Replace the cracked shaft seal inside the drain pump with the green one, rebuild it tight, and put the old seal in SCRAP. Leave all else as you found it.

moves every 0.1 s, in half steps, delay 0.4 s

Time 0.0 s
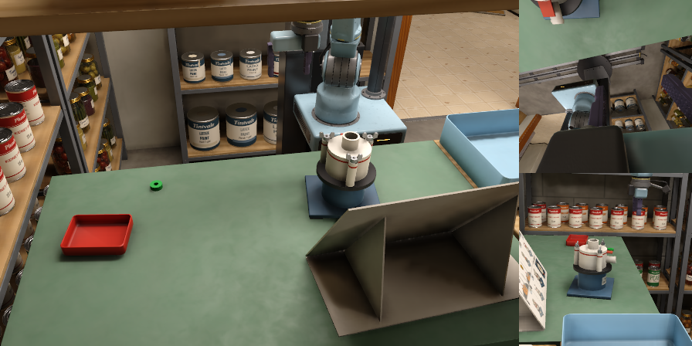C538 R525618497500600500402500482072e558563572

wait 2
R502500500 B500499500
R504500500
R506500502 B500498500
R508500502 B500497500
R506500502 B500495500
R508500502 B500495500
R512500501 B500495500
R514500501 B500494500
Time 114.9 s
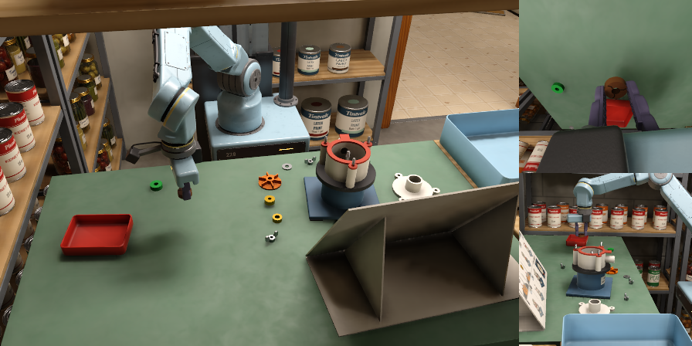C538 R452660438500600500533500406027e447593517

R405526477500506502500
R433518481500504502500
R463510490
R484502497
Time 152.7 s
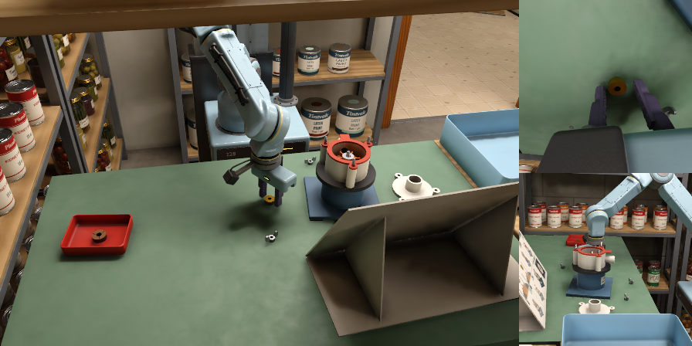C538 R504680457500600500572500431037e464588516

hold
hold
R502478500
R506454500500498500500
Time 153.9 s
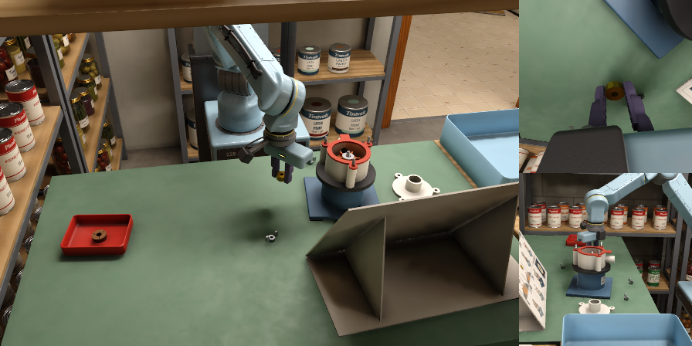C538 R513658457500600500579499439024e471580523

R590476505500482500500
R572500504502488500500
R544508504500492500500
R526506501500494500500
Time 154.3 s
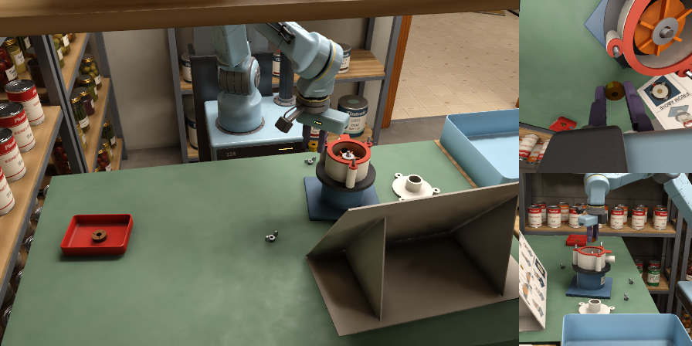C538 R535640459500600499590500455024e482580521

R510504501
hold
hold
hold
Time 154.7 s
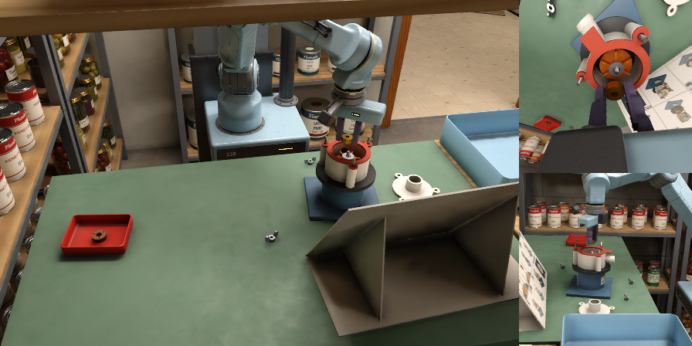C538 R546640460499600500592500462024e489583518

hold
hold
hold
R500512500
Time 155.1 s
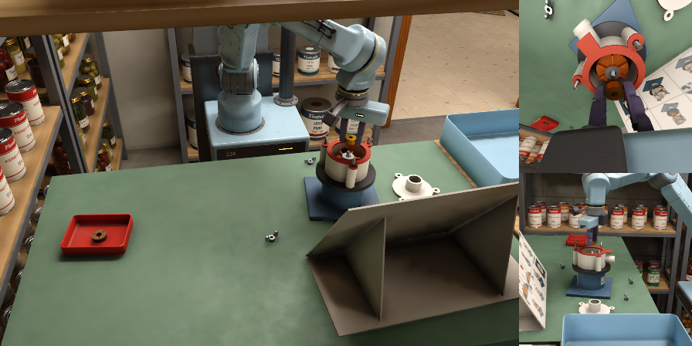C538 R547640460500600500593500462024e489583518

R500524500500500498500
R498526498
R498522498
R500520500
R500516500
R500510500
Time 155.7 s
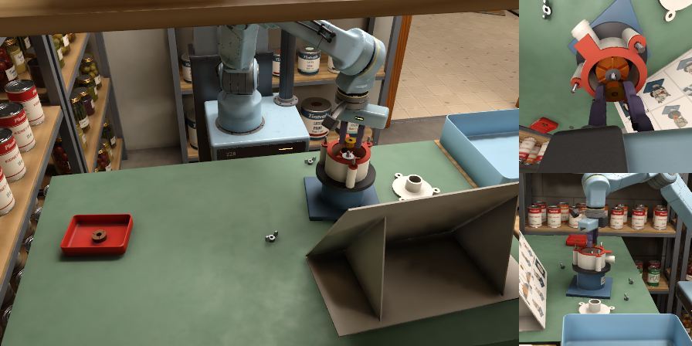C538 R546644460500600500593500462024e488584517

hold
hold
hold
R502502502498542500500
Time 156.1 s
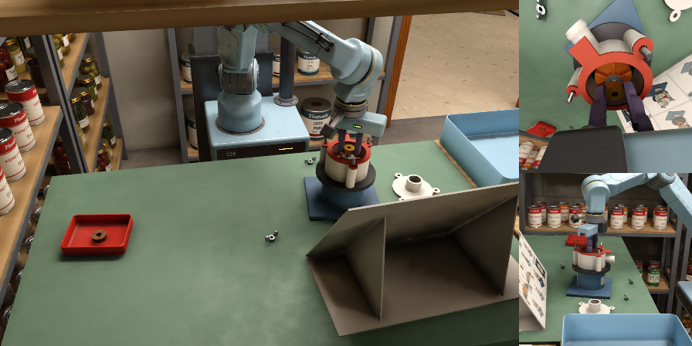C538 R546648460501600500593500462024e488585516

R504502506498584500500
R506502506498600500500e515492513
R508502506498600500500
R508500504498600500500
R510500501498602500500
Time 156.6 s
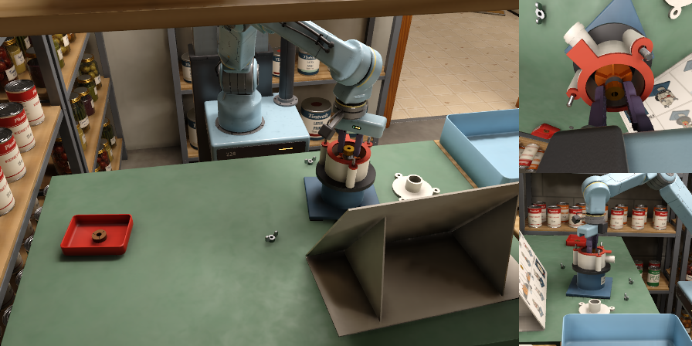C538 R547648461501600500582499443024e489583518

R510500499498604500500
R510500497498604500500
R510500496498606500500
R508500494498604500500
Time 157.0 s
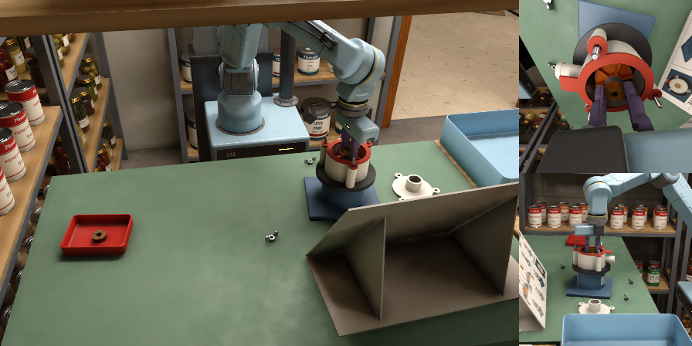C538 R549648462500600500510500401024e494582521

R508500492498606500500e518500503
R505500490498608500500
R503500490498608500500
R501500488498608500500
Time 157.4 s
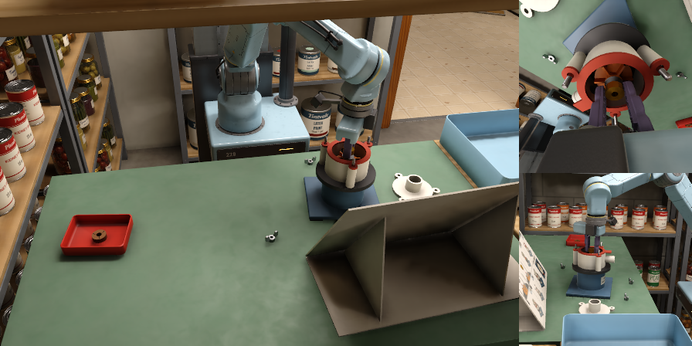C538 R551648462500600500444501417024e499581523

R499500488498608500500
R497500488498610500500
R495500488498610500500
R494500490498610500500
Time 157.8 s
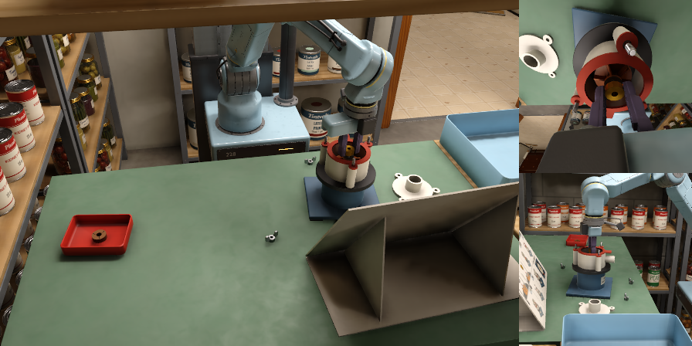C538 R552648459501600500400501493024e504581523

R492500492498608500500
R490500495500610500500
R488500495500610500500e510498507
R488500497498610500500e508496510
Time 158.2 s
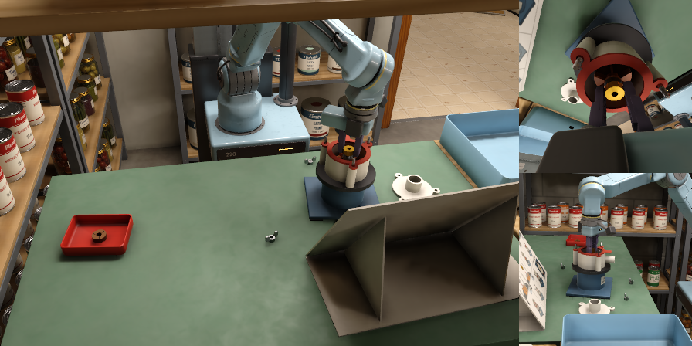C538 R552648457500600500421500562024e508581525

R488498501498610500500
R488498503498610500500
R490498504498610500500
R490498504498598500500
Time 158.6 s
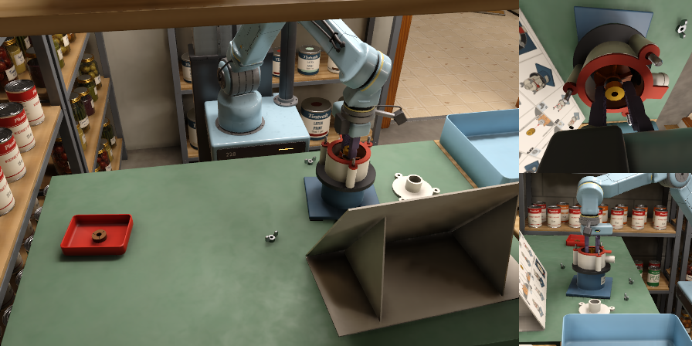C538 R550648456500600500492500600024e511581527

R494498502498558500500
R496498500498520500510
R496498496498502500507
R496498496500488500500
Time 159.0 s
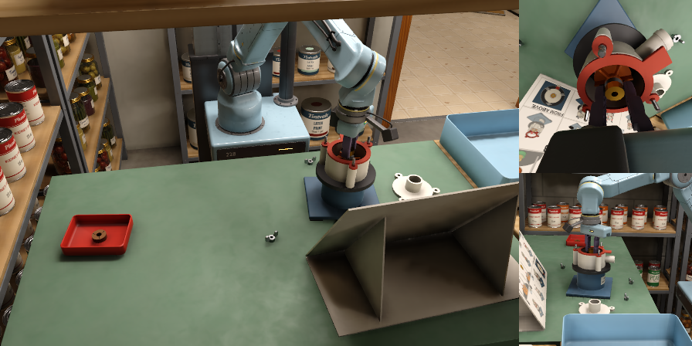C538 R547648457500600500568500573024e515580530

R504500494500448500500
R510502492500410500500
R514502493500394502500
R514500495500390502500
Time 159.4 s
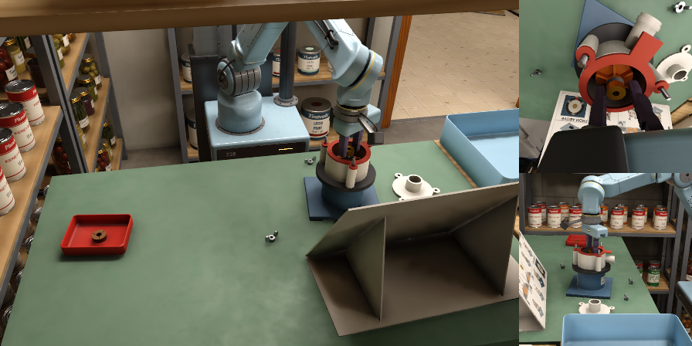C538 R546648457500600500579500562031e515580531

R514500499500390500500
R514502501502390500500e481506483
R514502505502390502500e481506483
R512500507500390502500
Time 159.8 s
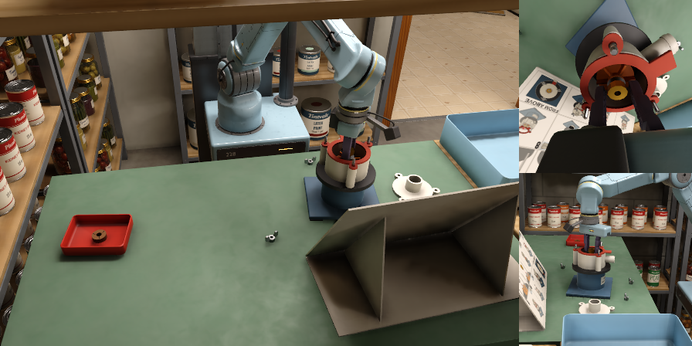C538 R548648455500600499524501597031e512581527

R512498509500390500500
R509500512502390500500
R507502514502390502500
R503500514500392500500
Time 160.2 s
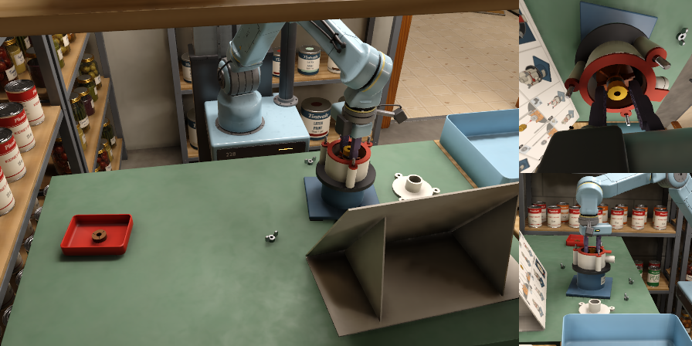C538 R551648456500600500444500583031e509582525

R501500514500392500500
R497500514500392500500
R495500514500392502500
R491500510500394502500e472500493
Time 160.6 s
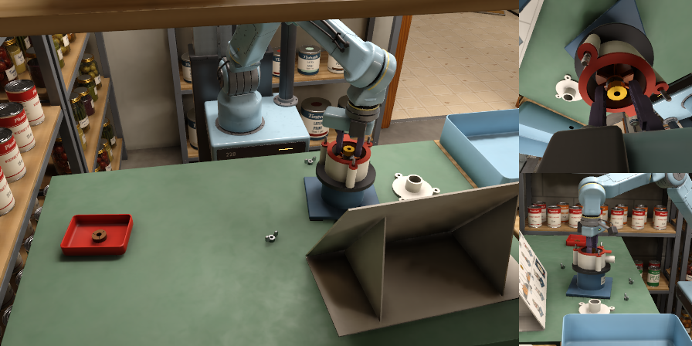C538 R553648459500600500401500514031e505581524

R491500510502394500500e470502492
R488500507502396500500e472500491
R488500507500396500500e474500493
R486502503500396500500e474502491
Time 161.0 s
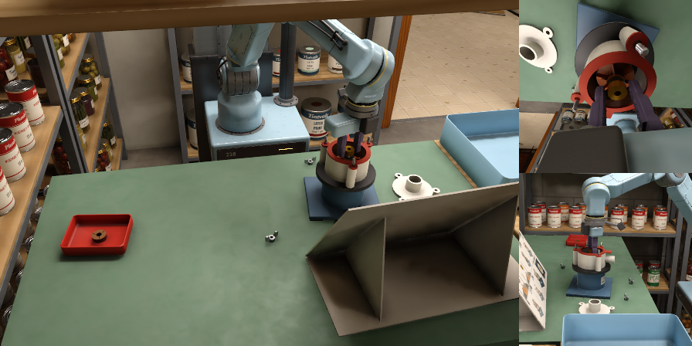C538 R552648462500600499422500438031e500581523

R486500499500396500500
R488500497500398500500
R488500495502398502500
R490500493502398502500
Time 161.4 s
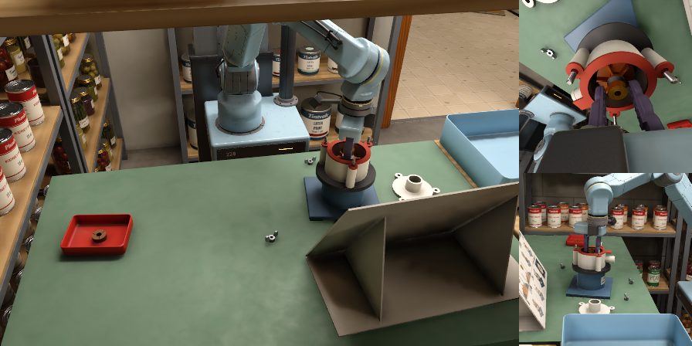C538 R550648463500600500490500400031e494581521

R494500490500400500500
R496500490500414500469
R500502492500452500500
R504500496500484500500
